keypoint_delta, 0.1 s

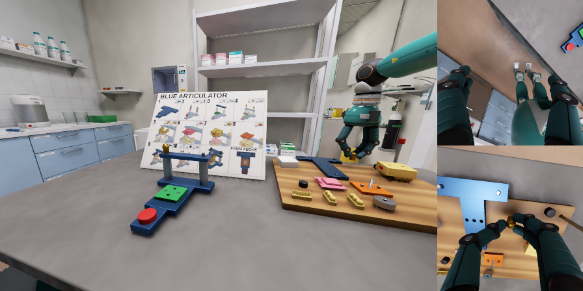R 431 138 447, 0 100 1, 99 0 -11, 9, tips 0 -14 145, 12 12 147, -12 11 147. L -326 -26 79, 0 100 0, 91 0 41, 126, tips 0 75 145, 12 -74 147, -12 -74 147. Base. Head -24 14. Camera 206, 0 25 97, 100 0 0

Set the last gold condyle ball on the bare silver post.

R452487490509501497492501498t500506498i500495498m500497499 L500500500 B500500500
